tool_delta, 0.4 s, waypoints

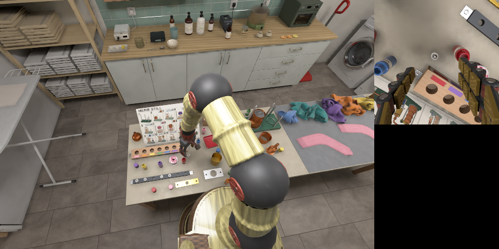R 8 973 420, 1 100 0, -69 1 -73, 73. Base. Camera 1894, 0 84 54, 100 0 0

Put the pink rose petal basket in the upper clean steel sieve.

R451591538499499505500 B500500500
